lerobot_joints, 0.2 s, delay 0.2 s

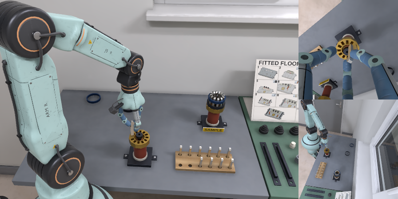R joints 37 -5 133 2 49 -65, 238 -186 1086, -3 -1 -100, 90 44 -3, 25, tips 0 -34 147, 13 5 149, -12 4 149. Torso joints 314. Base. Camera -472 -295 1755, 78 5 -62, 6 -100 -1
{"j1.pos": 37.3, "j2.pos": -5.0, "j3.pos": 132.6, "j4.pos": 1.9, "j5.pos": 49.5, "j6.pos": -64.7, "grip.pos": 17, "thumb_x.pos": 0.0, "thumb_y.pos": -34.2, "thumb_z.pos": 146.8, "index_x.pos": 13.1, "index_y.pos": 5.2, "index_z.pos": 148.7, "middle_x.pos": -12.2, "middle_y.pos": 4.4, "middle_z.pos": 148.7, "t1.pos": 313.8, "forward.pos": 0.0, "left.pos": 0.0, "turn_left.pos": 0.0}

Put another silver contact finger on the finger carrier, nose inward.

{"j1.pos": 35.9, "j2.pos": -2.6, "j3.pos": 134.8, "j4.pos": 2.0, "j5.pos": 44.9, "j6.pos": -65.5, "grip.pos": 7, "thumb_x.pos": 0.0, "thumb_y.pos": -34.4, "thumb_z.pos": 146.8, "index_x.pos": 5.0, "index_y.pos": 4.2, "index_z.pos": 145.6, "middle_x.pos": -4.8, "middle_y.pos": 3.6, "middle_z.pos": 145.7, "t1.pos": 313.8, "forward.pos": 0.0, "left.pos": -0.1, "turn_left.pos": 0.0}
